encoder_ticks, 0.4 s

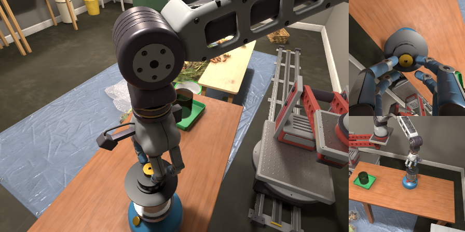R joints 50 44 63 0 73 75, 753 -528 975, -1 0 -100, -56 -83 1, 33, tips 18 -24 147, 18 24 146, -18 24 147, -18 -24 146. Torso joints 339. Camera 956 -406 1337, -67 -28 -69, -40 92 1
2611,2546,2768,2043,2880,2899,33,18,-24,147,18,24,146,-18,24,147,-18,-24,146,339

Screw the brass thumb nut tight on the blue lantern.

2623,2565,2730,2044,2894,2242,33,18,-24,147,18,24,147,-18,24,146,-18,-24,147,339
